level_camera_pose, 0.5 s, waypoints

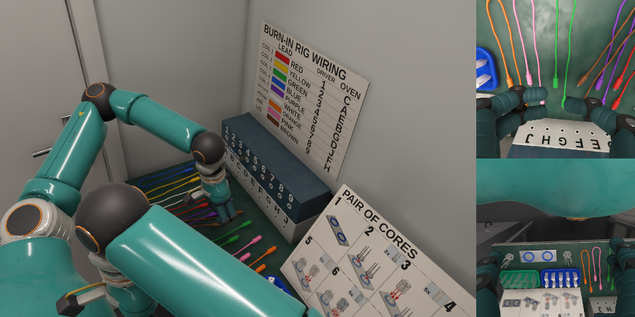R -108 514 231, 1 100 0, -52 0 85, 126, tips 0 -75 146, 12 74 147, -12 74 147. L -7 700 598, 13 99 5, -55 3 84, 17, tips 0 18 130, 12 -17 130, -12 -17 130. Base. Camera 840, 4 64 76, 100 -6 0
R473628308501600500448500585126t500500500i500500500m500500500 L498675400513599505445503584017t500500500i500500500m500500500 B500500500

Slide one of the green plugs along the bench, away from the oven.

L508701405513599505443503582017i500499500m500499500
